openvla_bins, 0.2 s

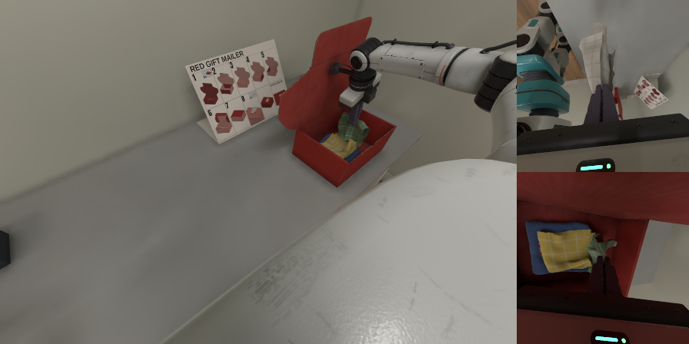R 345 -188 751, 28 42 86, 72 -68 11, 3. L -437 165 138, 55 11 83, -63 -60 50, 2. Base. Head -36 50. Camera 581, 0 -64 -77

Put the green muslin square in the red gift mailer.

121 135 127 128 128 128 0 128 128 128 128 128 128 0 128 128 128 128 128
